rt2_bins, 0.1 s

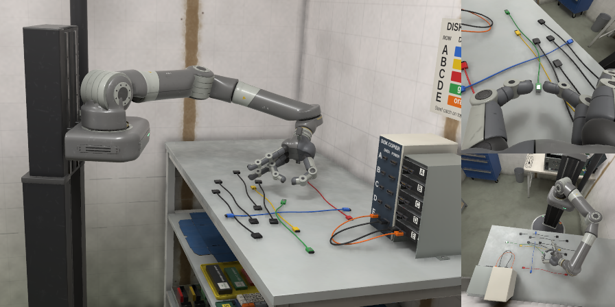R 610 67 69, -27 -73 -62, -95 30 6, 16, tips 0 -21 158, 30 121 160, 0 19 161, -30 125 157. Base. Camera 432 -1663 613, 0 97 -26, 100 2 5

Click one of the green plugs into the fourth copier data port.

0 128 127 127 148 124 126 227 128 128 128 128 128 128 128 128 128 128 128 128 128 128 128
